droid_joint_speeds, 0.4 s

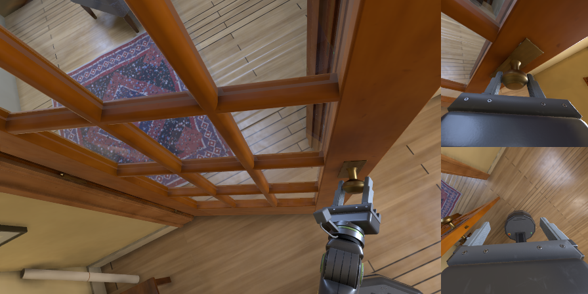R joints 54 -21 64 -8 -116 25, 583 40 1138, 0 0 -100, 0 -100 0, 110. L joints -24 9 105 15 -15 30, 421 314 956, 91 3 -41, 28 -79 55, 52. Torso joints 931. Camera 236 379 1723, 22 34 -92, 34 -91 -25

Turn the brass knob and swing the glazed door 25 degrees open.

[-0.01, -0.01, 0.02, -0.01, -0.01, 0.00, 0.00, -0.02, 0.00, 0.00, 0.09, 0.03, -0.07, 0.36, 0.000]
